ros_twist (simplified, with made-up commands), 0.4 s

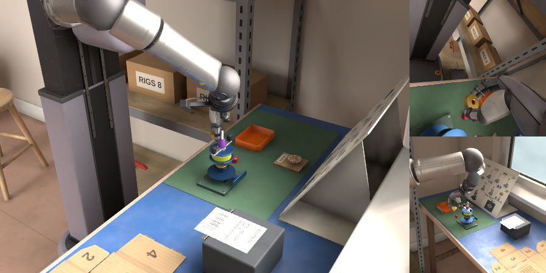R 397 -25 93, 0 -1 -100, -55 83 0, 23, tips 13 19 104, 21 55 105, 6 55 106, -9 36 46. Base. Camera 931 -831 652, -50 70 -51, 82 57 -1

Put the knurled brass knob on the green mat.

twist: {linear: {x: -0.022, y: 0.023, z: -0.063}, angular: {x: 0.00, y: -0.02, z: -0.71}}
gripper: {position: 0.008}
thumb: {thumb_x: 0.000, thumb_y: 0.000, thumb_z: 0.000}
index: {index_x: 0.000, index_y: 0.000, index_z: 0.000}
middle: {middle_x: 0.000, middle_y: 0.000, middle_z: 0.000}
ring: {ring_x: 0.000, ring_y: 0.000, ring_z: 0.000}
cmd_vel: {linear: {x: 0.000, y: 0.000}, angular: {z: 0.000}}
